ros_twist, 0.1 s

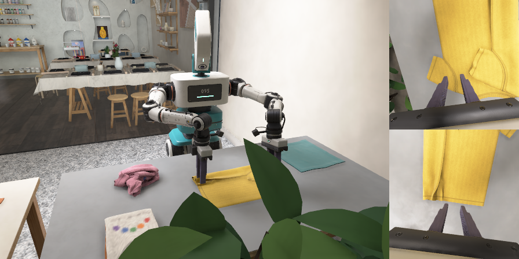R 600 -168 862, -1 0 -100, 100 1 -1, 36. L 658 154 861, 21 0 -98, -98 -2 -21, 36. Base. Camera 1491 -467 1478, -88 27 -38, 29 96 0

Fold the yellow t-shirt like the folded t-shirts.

right_twist: {linear: {x: 0.000, y: 0.000, z: 0.000}, angular: {x: 0.00, y: 0.00, z: 0.00}}
right_gripper: {position: 0.036}
left_twist: {linear: {x: 0.000, y: 0.000, z: 0.000}, angular: {x: 0.00, y: 0.00, z: 0.00}}
left_gripper: {position: 0.036}
cmd_vel: {linear: {x: 0.042, y: 0.000}, angular: {z: -0.06}}
